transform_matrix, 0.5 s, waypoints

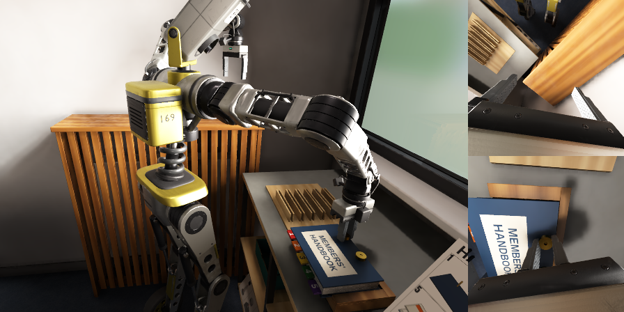R 265 -509 87, 0 0 -100, 96 -27 0, 23. L 375 150 467, 0 0 -100, 0 100 0, 110. Base. Camera -398 -761 590, 60 70 -39, 76 -64 4
right matrix: 0.266 0.964 0.000 0.265 0.964 -0.266 -0.002 -0.509 -0.002 0.001 -1.000 0.087; gripper: 0.023
left matrix: -1.000 -0.001 0.000 0.375 -0.001 1.000 0.000 0.150 0.000 0.000 -1.000 0.467; gripper: 0.110
base: 0.000 0.000 0.000

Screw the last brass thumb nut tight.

right matrix: 0.930 0.366 -0.001 0.265 0.366 -0.930 -0.001 -0.509 -0.001 0.000 -1.000 0.088; gripper: 0.045
left matrix: -1.000 -0.001 0.001 0.374 -0.001 1.000 0.000 0.150 -0.001 0.000 -1.000 0.467
